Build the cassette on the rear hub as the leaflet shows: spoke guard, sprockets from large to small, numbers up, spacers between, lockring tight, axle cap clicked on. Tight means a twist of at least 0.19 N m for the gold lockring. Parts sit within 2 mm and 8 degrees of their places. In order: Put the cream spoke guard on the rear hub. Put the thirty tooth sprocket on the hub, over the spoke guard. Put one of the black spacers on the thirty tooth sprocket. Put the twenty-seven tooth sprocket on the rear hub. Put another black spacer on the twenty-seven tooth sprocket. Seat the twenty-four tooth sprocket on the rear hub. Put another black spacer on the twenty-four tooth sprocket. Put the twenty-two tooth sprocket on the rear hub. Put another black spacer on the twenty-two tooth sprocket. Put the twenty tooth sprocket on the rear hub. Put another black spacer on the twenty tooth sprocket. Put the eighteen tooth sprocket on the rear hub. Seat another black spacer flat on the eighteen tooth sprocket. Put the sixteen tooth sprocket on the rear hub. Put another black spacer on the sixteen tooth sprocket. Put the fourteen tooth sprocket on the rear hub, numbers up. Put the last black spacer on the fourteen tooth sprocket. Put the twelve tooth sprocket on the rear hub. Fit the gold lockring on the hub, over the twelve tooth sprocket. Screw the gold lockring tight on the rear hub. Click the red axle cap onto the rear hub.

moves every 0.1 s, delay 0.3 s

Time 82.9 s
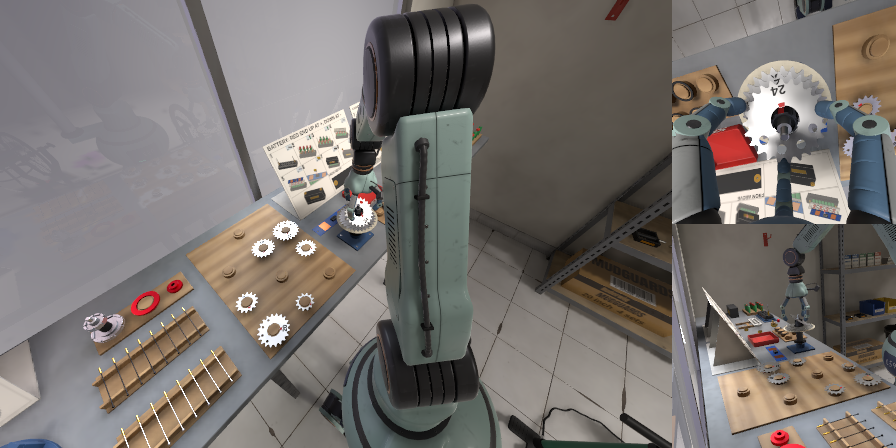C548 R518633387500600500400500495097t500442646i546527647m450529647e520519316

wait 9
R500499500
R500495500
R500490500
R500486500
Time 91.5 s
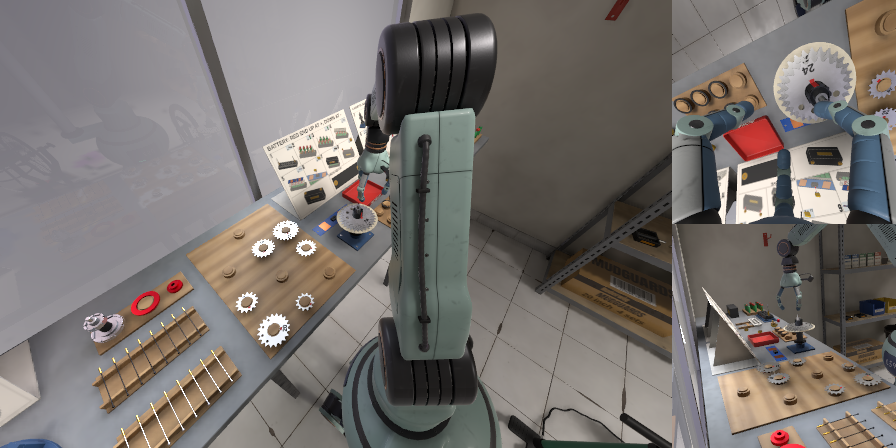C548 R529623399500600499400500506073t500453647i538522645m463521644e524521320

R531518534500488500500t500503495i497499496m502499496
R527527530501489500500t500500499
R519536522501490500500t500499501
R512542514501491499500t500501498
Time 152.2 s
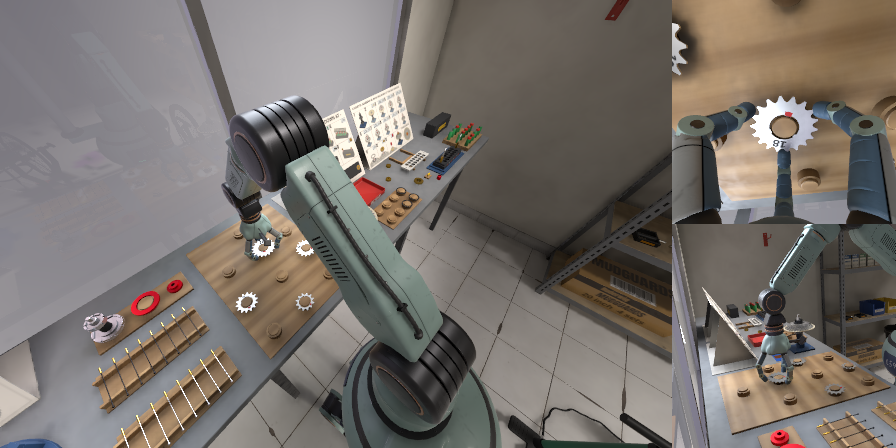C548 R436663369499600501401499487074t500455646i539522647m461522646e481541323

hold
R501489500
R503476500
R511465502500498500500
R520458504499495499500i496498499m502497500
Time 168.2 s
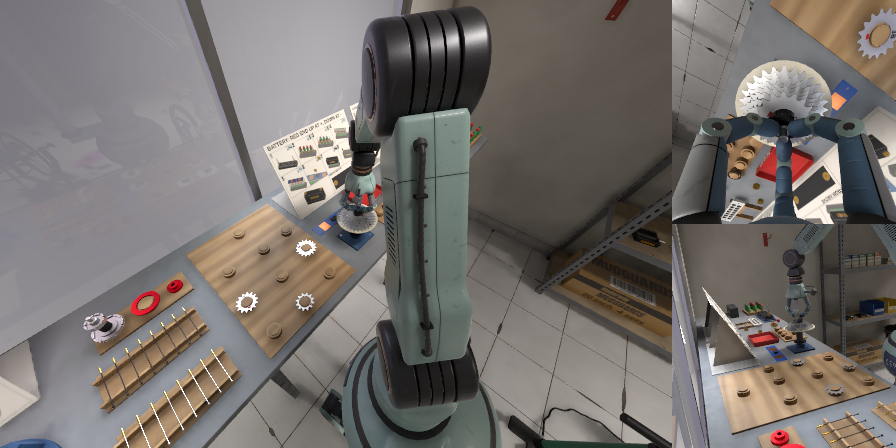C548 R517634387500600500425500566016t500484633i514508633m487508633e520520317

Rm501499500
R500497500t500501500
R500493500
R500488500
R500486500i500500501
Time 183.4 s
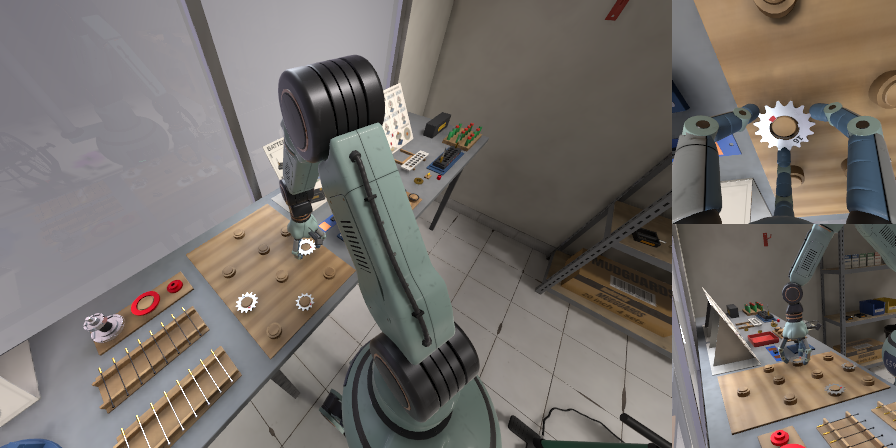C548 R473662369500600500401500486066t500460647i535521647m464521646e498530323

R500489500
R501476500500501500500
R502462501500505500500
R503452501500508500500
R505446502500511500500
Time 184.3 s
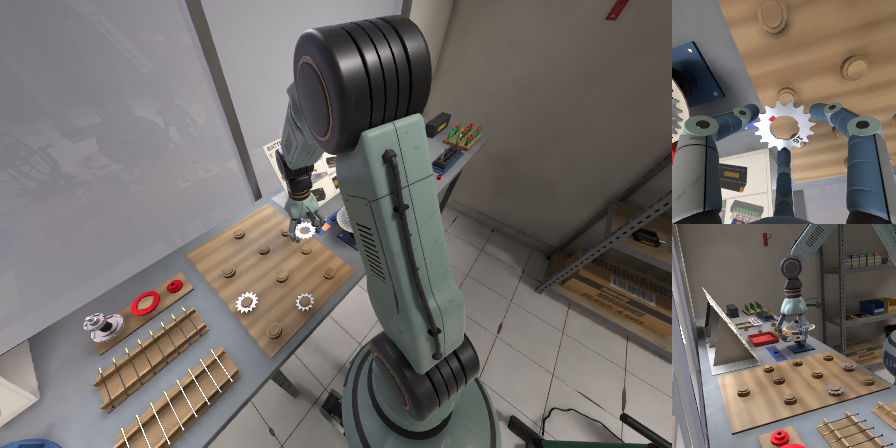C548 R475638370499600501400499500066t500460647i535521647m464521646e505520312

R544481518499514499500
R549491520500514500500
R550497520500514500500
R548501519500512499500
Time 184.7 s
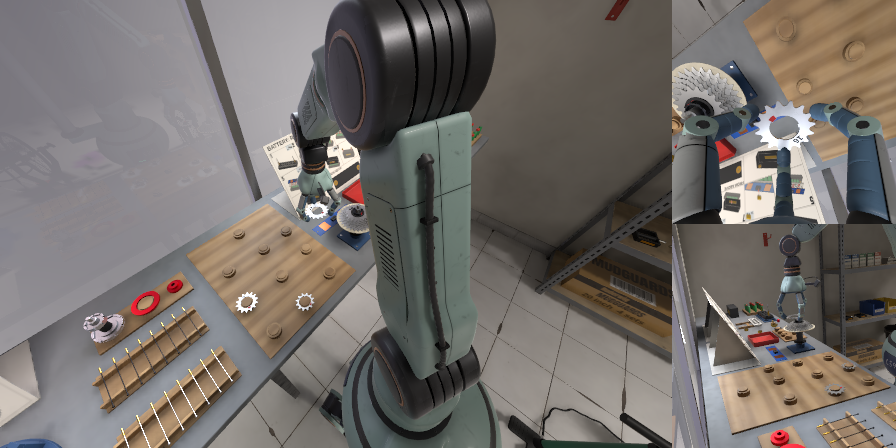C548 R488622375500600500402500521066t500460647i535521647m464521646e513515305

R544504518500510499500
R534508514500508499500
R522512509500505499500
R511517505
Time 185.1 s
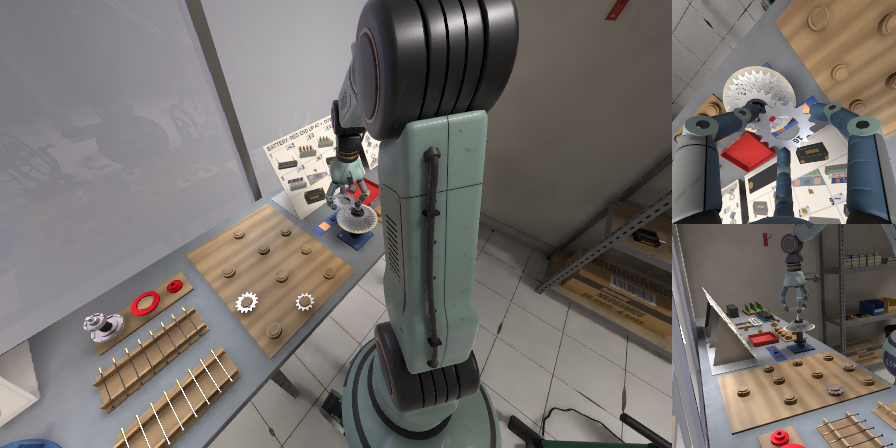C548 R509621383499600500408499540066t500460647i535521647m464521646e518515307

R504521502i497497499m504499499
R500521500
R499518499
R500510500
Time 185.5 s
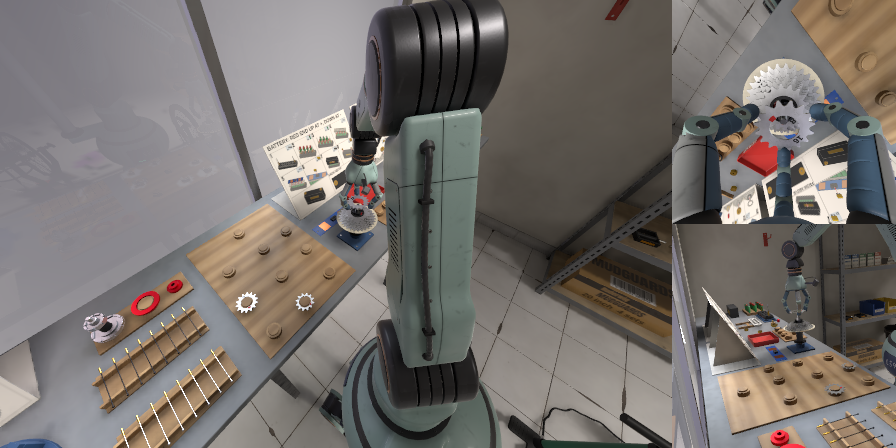C548 R518627387500600499411500545066t500460647i535521647m464521646e521517313

R500503500
hold
hold
Ri496499500m503497500
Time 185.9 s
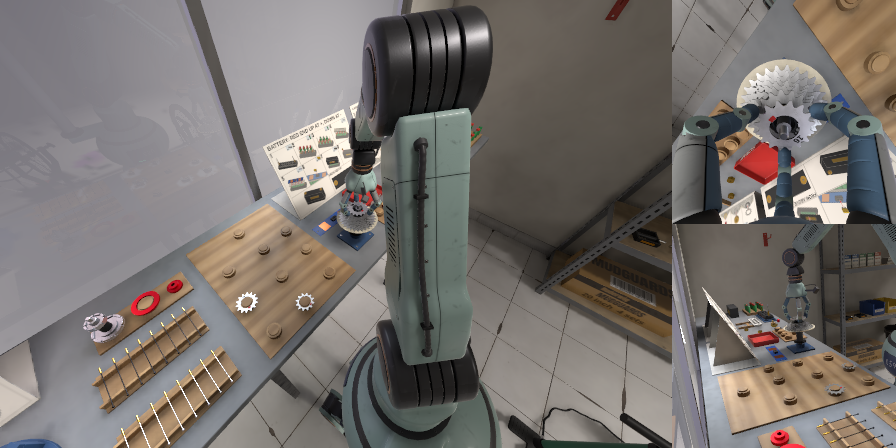C548 R518633387500600500411500545066t500460647i536520646m465521646e520519317

R500500500500501500500
R501501500500502500500
R501503500
R500504500
R500504500
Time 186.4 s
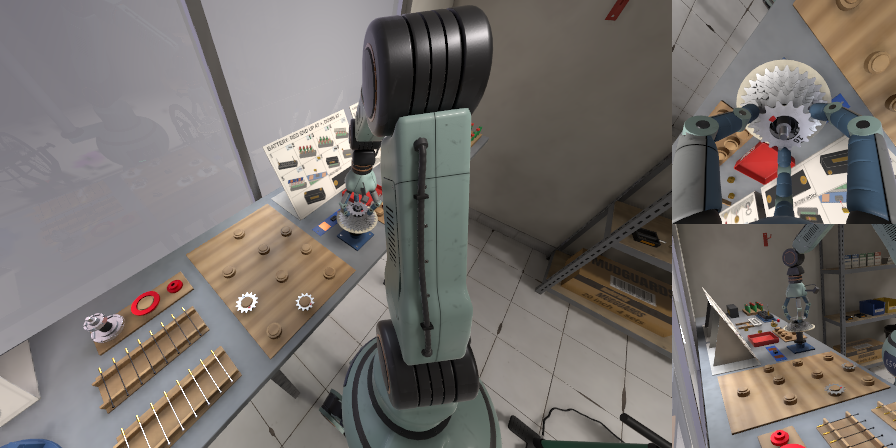C548 R518633387500600500411500546066t500460647i536521647m464521646e520519317

R500504500
R500503500
hold
hold
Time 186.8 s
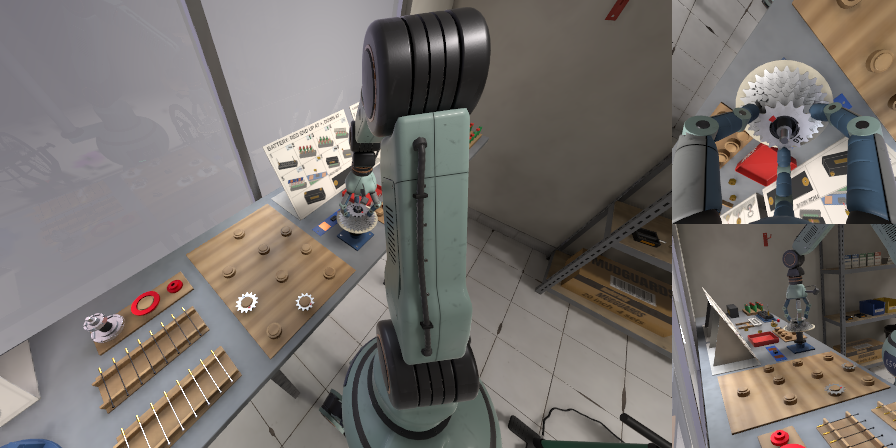C548 R518635387500600500412500547066t500460647i536521647m464521647e520520317

hold
R500500500t500501500i498499500m502499500
Rt500501500i500500501m501500500
Rt500498500i502501500m498501500
Rt500496500i504502500m496502500
Rt500495500i504502499m495502500
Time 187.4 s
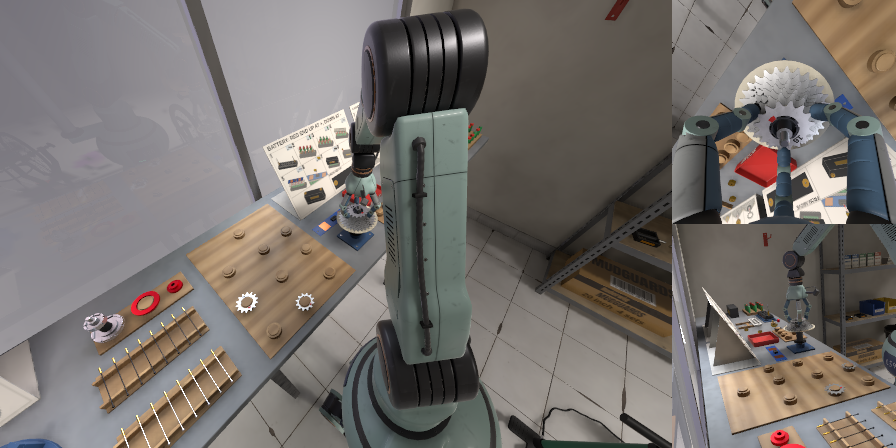C548 R518635387500600500412500547066t500460647i536521647m464520647e520520318

Rt500496500m497502500
Ri501501500m499501500
hold
hold
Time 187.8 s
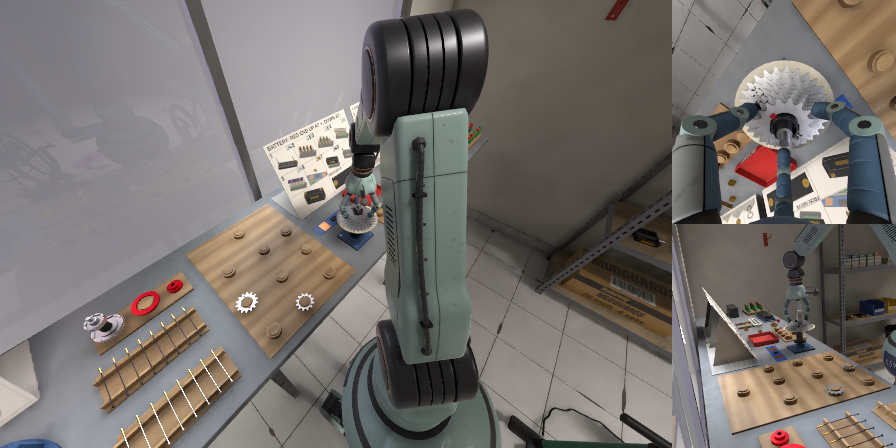C548 R518635387500600500412500547073t500457647i539523647m461522647e520520318

hold
R500498500
R500494500
R500486500
R500478500
R500475499
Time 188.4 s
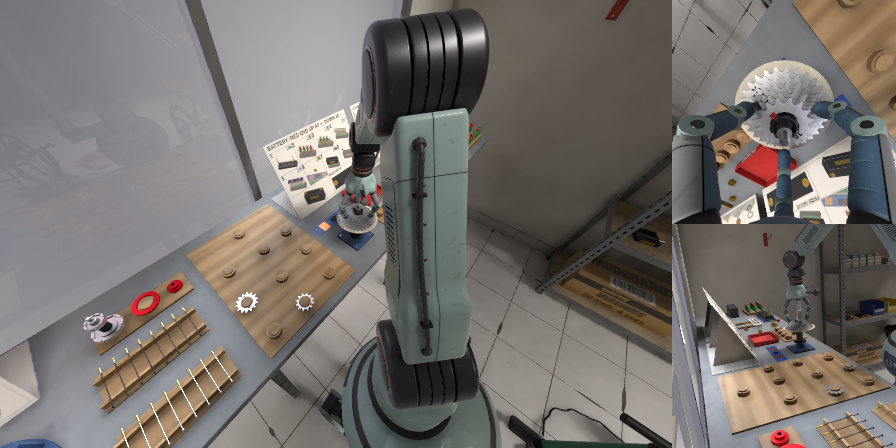C548 R518634387500600500412500547076t500454647i540524647m460523647e520520317

R500479499
R500485500
hold
hold
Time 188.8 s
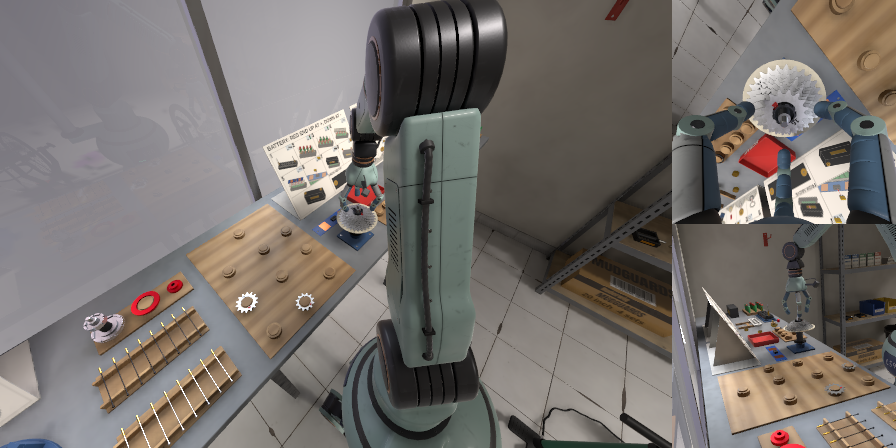C548 R518626387500600500412500547076t500454647i540524647m460523647e521518313

hold
B500499500
B499496500
B499491500
R501500501 B498486500
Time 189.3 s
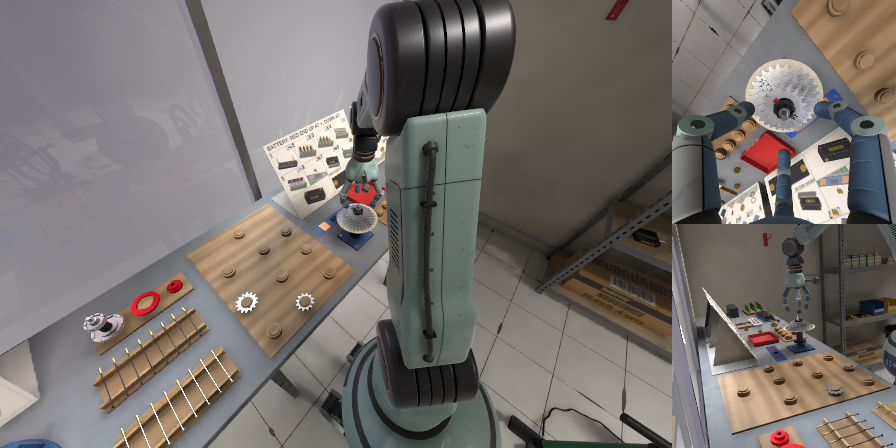C548 R518623387500600500412500547076t500454647i540524647m460523647e521517312

B497482500
B497478500
B497475500
B496471500
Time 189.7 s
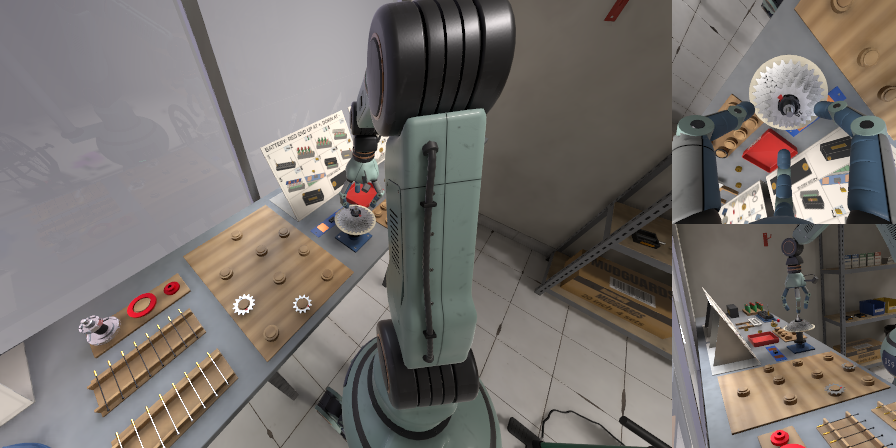C548 R518623387500600500412500547076t500454647i540524647m460523647e521517312

B495468500
B495466500
B495464500
B495464500
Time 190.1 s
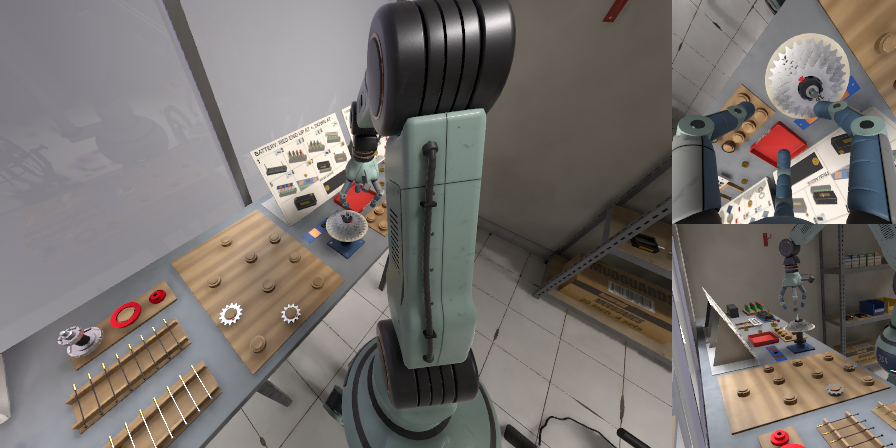C548 R518623387500600500412500547076t500454647i540524647m460523647e521517312

B495463500
B495463501
B495463501
B495464500
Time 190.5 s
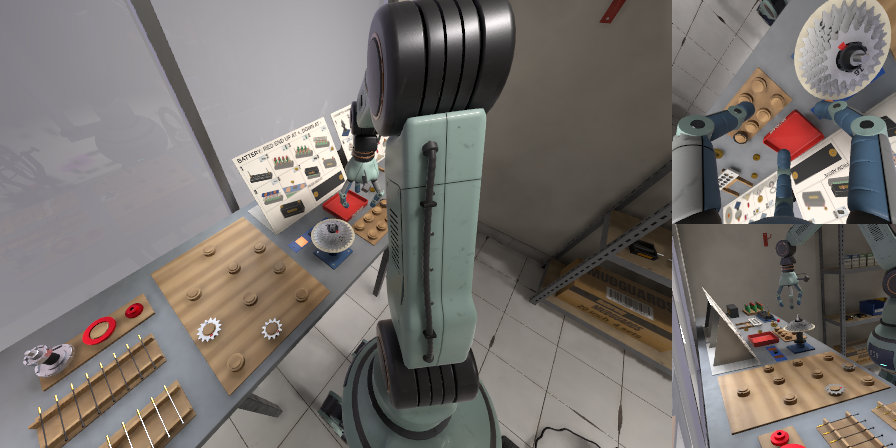C548 R518623387500600500412500547076t500454647i540524647m460523647e521517312

B495466500
B496468500
B496471500
B496474500
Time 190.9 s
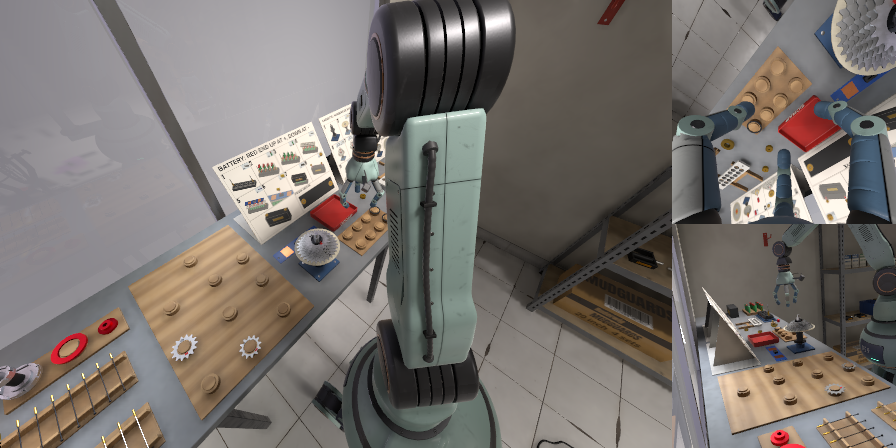C548 R518623387500600500412500547076t500454647i540524647m460523647e521517311

B497478500
B498482500
B498486500
B498491500
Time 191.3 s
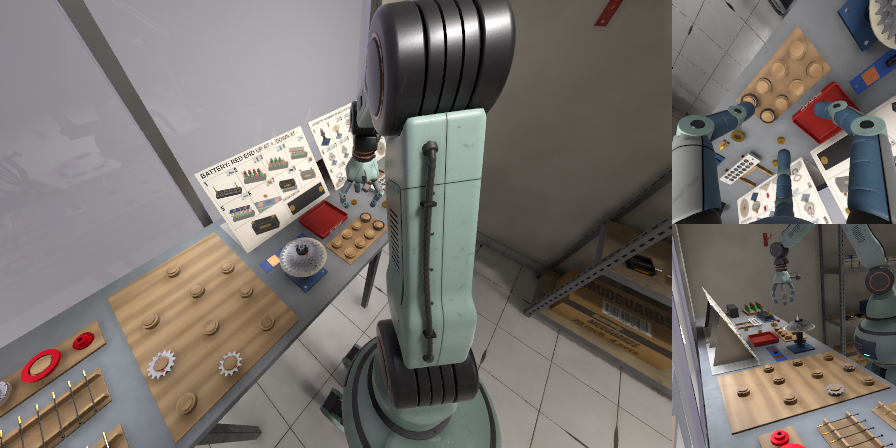C548 R518623387500600500412500547076t500454647i540524647m460523647e521517311

B499496500
hold
hold
hold
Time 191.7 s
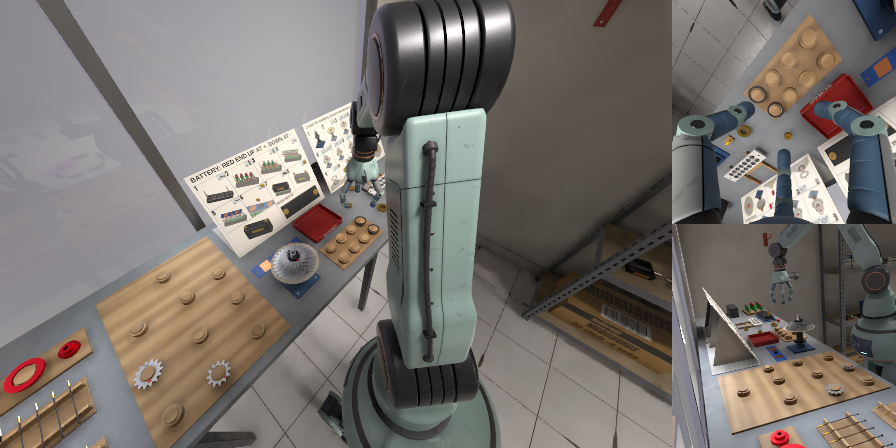C548 R518623387500600499412500547076t500454647i540524647m460523647e521517311

hold
hold
Rt500497500i502501500m498501500
Rt500488502i510505502m490506502
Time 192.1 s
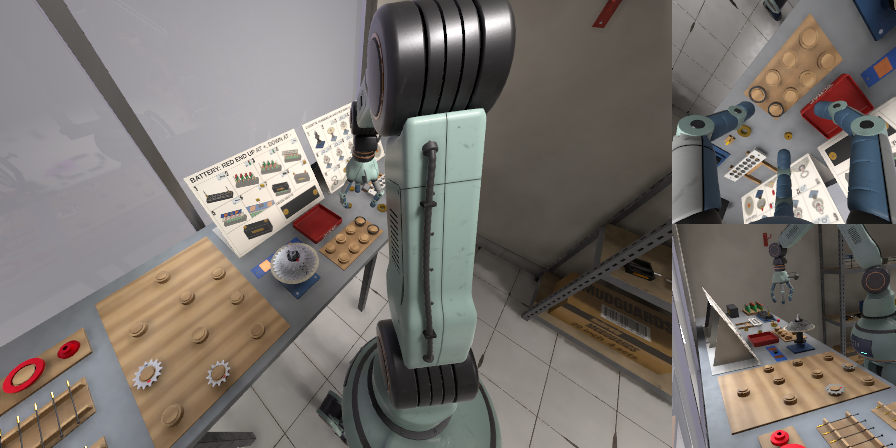C548 R518623387500600500412500547076t500454647i540524647m460523647e521517312

Rt500475502i521512502m479512502
Rt500471501i527515500m473516500
Rt500475498i522513498m478513498
Rt500487497
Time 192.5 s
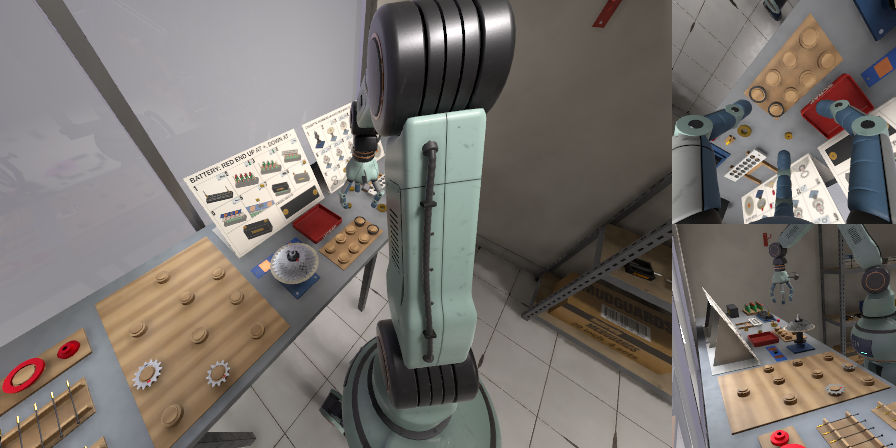C548 R518623387500600500412500547089t500447648i545526648m455526648e521517312

Rt500494498i505503498
Rt500498499
Rt500499500
Rt500501500i499499500m500499500
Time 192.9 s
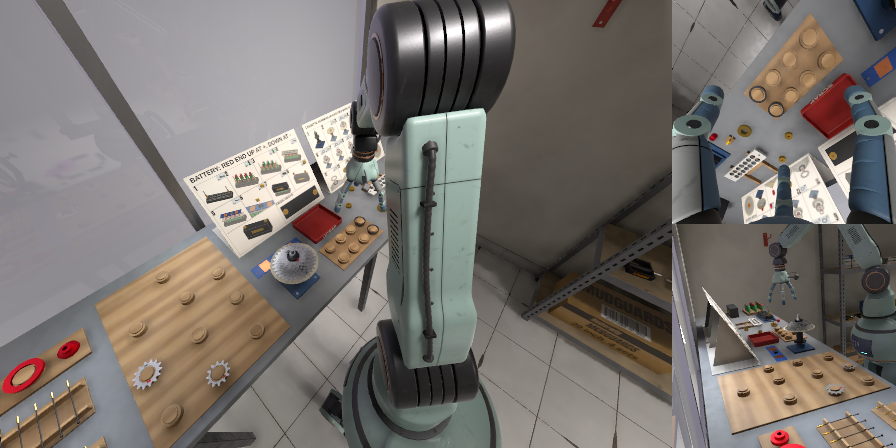C548 R518623387500600500412500547142t500419647i570541647m430541647e521517312

R502500505500498500500t500513500i490494500m510494500
R504501513500496500500
R505504520500492500500t500511499i491495499m509495499
R506506522500487500500t500507500i491495499m508495499
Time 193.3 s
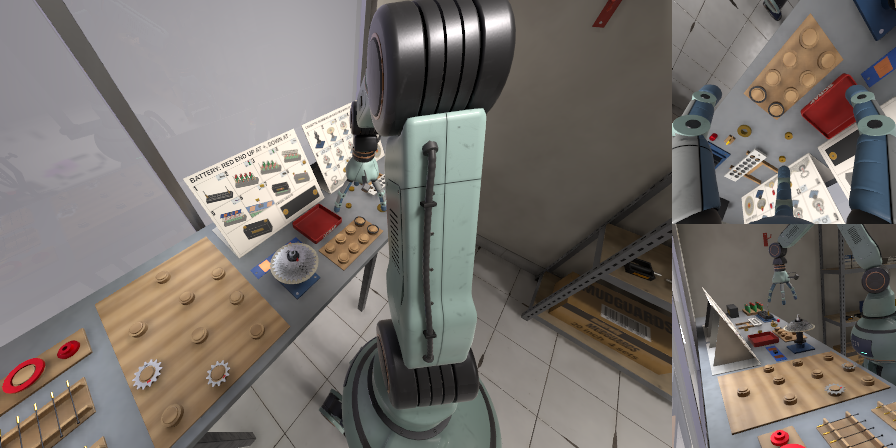C548 R518623387500600500411500546142t500418647i570541647m430540647e521517312

R506508519500484500500t500506500i491494499m509495499
R505511516500483500500t500505500i490494500m510494500
R504513513501482500500t500506500i489494500m511494500
R503515511501483500500t500507500i489494500m511494500
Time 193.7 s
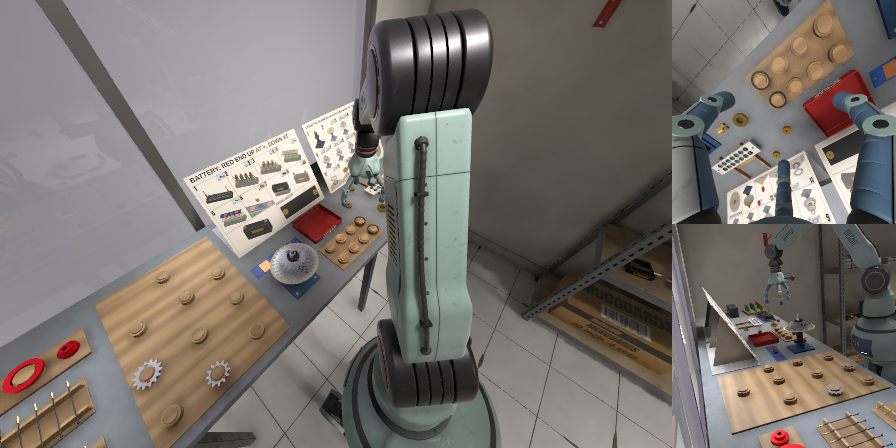C548 R520625395500600499405500532117t500433647i557533647m443533647e521520318

R503517508500483500500t500508500i489494500m511494500
R502518506500483500500t500508500i489494497m511494497
R501518503500483500500t500508500i490494493m510494493
R500519501500483500500t500508500i488493487m511494488
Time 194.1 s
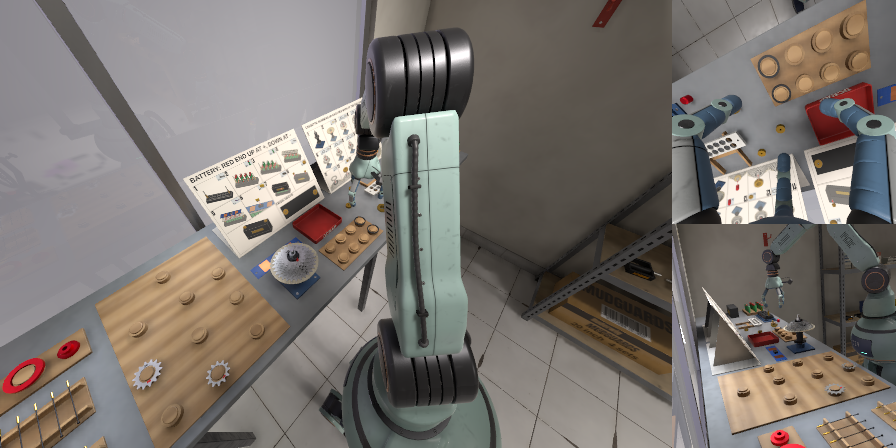C548 R522631401500600499400500507092t500441647i544526646m455526646e522524325

R500520500501483501500t500509500i493496491m507496491
R500522500500483501500t500512494i496498494m504498494
R500526500500486500500t500512490i498499497m502498496
R500532500500490500500t500512488i499499498m502499498
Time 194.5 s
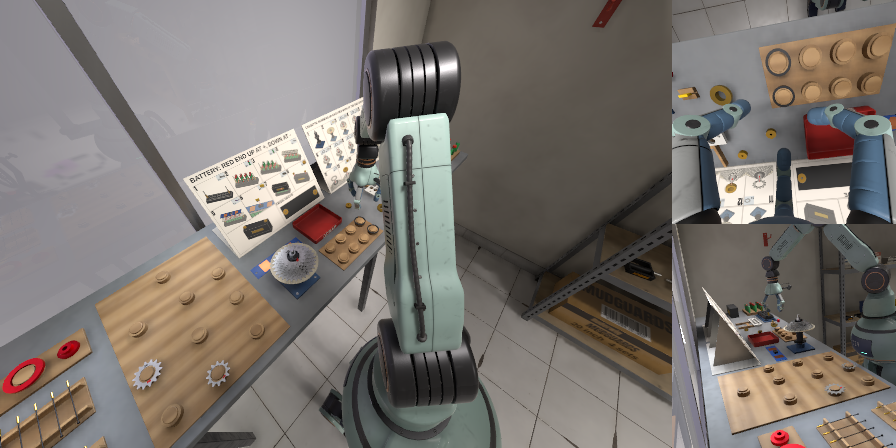C548 R522639402500600499402500480064t500451647i530517637m469518638e522528330

R500531499500494500500t500508495i497498498m503498498
R500525500t500501503m503498499
R500516500t500499501i501500500m500500499
Rt500501496i501500500
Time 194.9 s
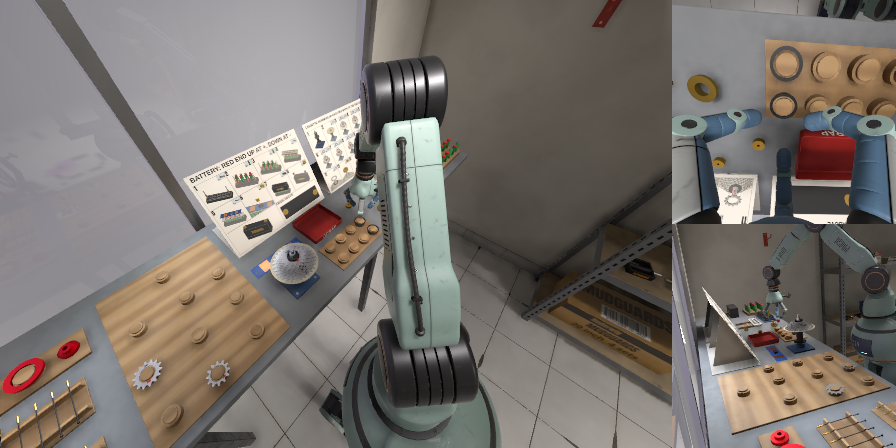C548 R522652402500600499407499462049t500466636i527516633m472516633e522532335

Rt500501497i499500500m501500500
Rt500502496i501501500m499501500
Rm499500501
R500503500t500501498
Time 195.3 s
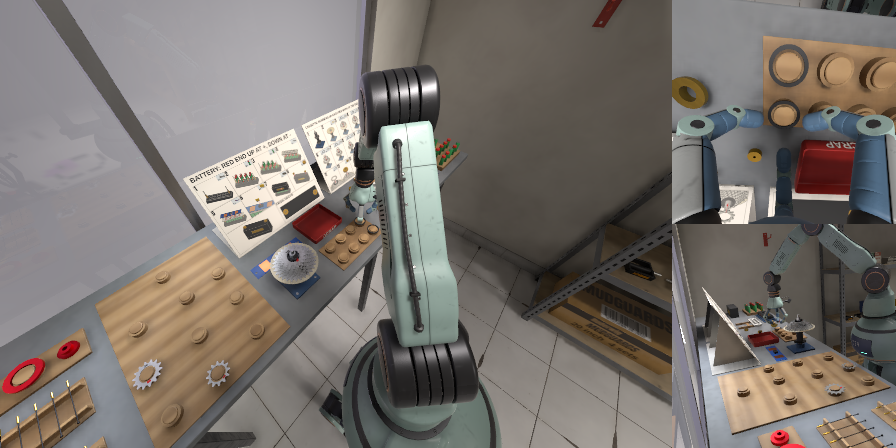C548 R522657402500600499408499461047t500467635i527515632m473515632e522536338

R500508500501500500500
R500512499
R500515499
R500515499
R500512500
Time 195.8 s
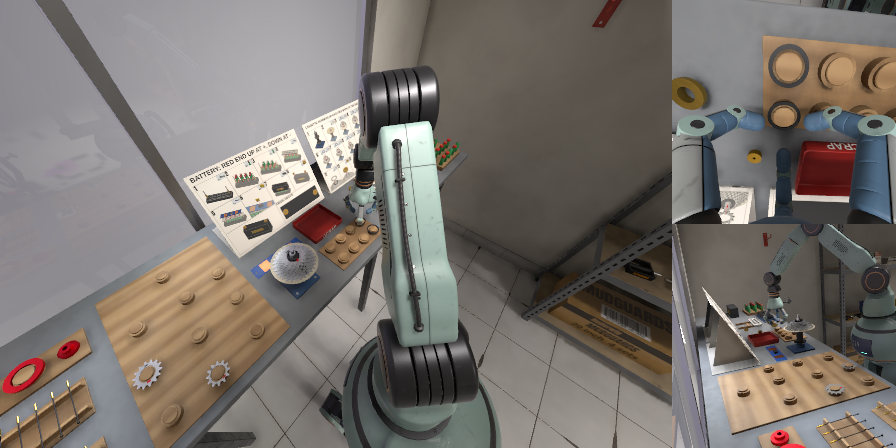C548 R522659402500600500408500461047t500469633i527516632m473515633e522536339

R501508500501500500500
hold
hold
hold
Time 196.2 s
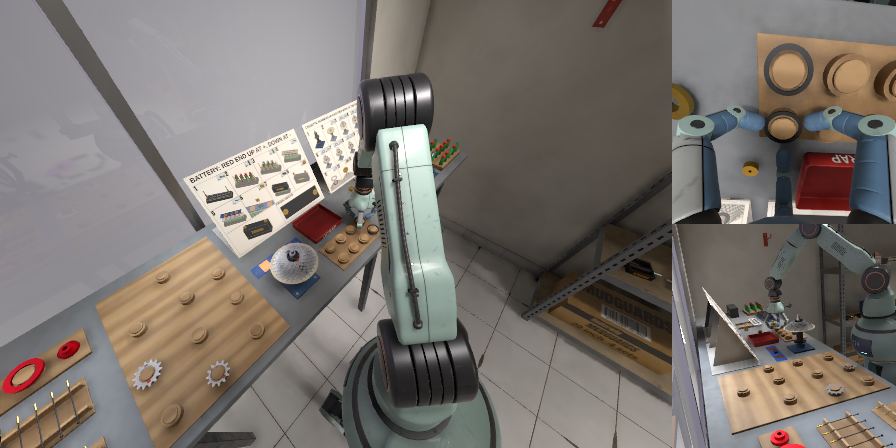C548 R522665401500600500408500461047t500469633i528516632m472515633e521539341

R500499500
R500499500499500500500
hold
hold
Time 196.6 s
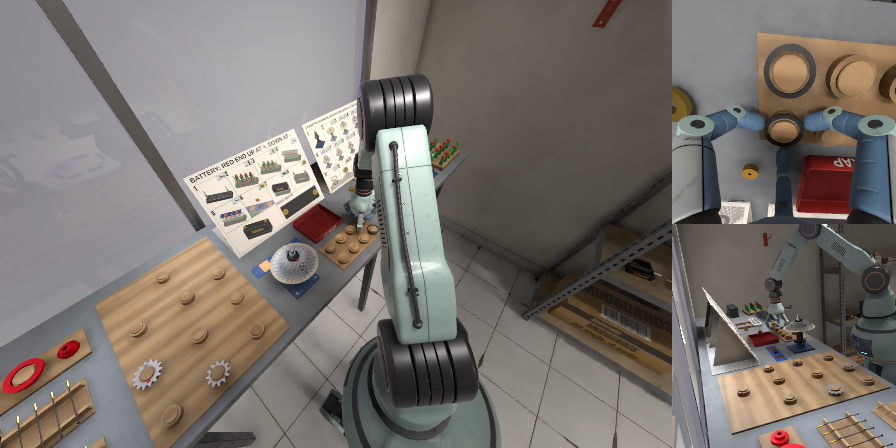C548 R523665401500600501408500461047t500469633i528516632m472515633e522539341

Rt500504500i496498500m505498500
hold
Rt500503500i496498500m505498500
Rt500506500i496498500m505497500
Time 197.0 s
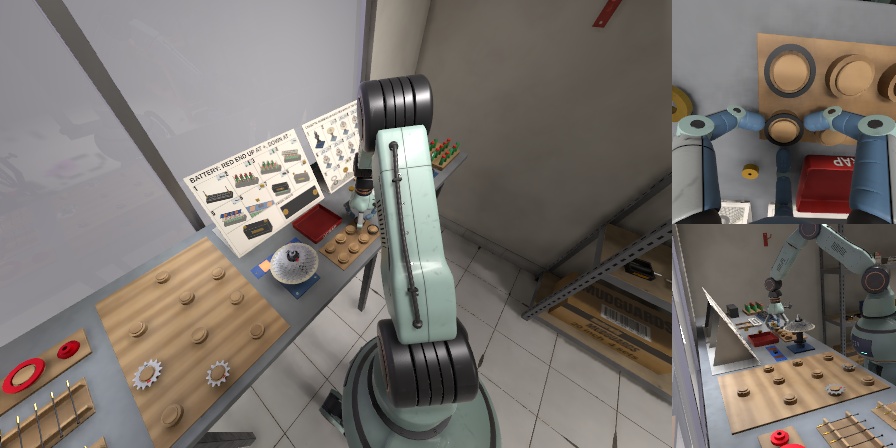C548 R523665401500600500408500461047t500469633i528516632m473515633e522539342

Ri496498500m504497500
Rt500501500i500499500m501499500
Rt500502498i497497498m504497497
hold
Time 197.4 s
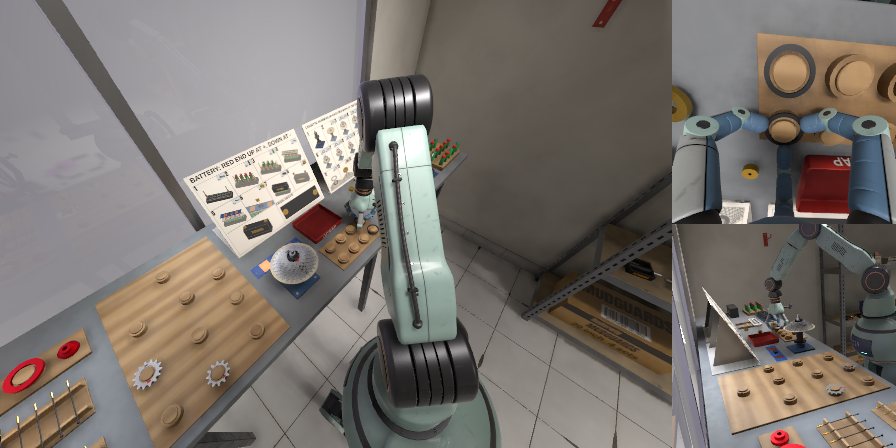C548 R523665401500600500408500461038t500473633i524514633m478513633e522539342

Rm504498498
R500500500
hold
hold
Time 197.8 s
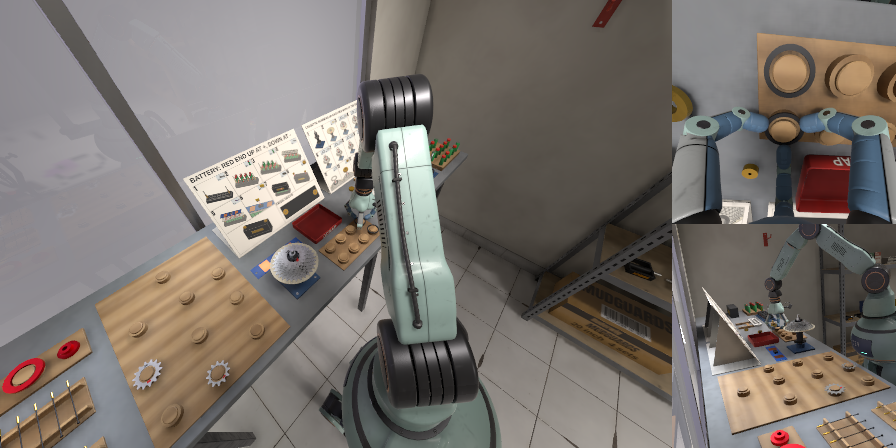C548 R523665401500600500408500461038t500473633i524514633m478513633e522539342

R500499500
R500497500
R500496500
R500494500
R499487500
R498477498
